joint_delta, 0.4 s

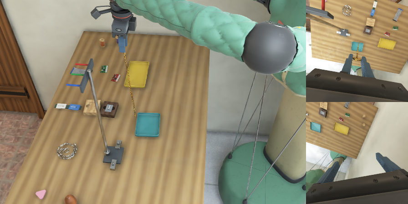R joints 119 -7 70 109 55 100 69, 407 -684 1508, 0 0 -100, 0 -100 0, 110. L joints 116 8 -103 88 -66 80 -139, 742 -195 1321, 5 -4 -100, -57 -82 0, 26. Torso joints 791. Camera 1059 727 2062, -28 -62 -73, -89 45 -3

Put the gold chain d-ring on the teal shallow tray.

R500500500500501500500500 L510520505558521514533499
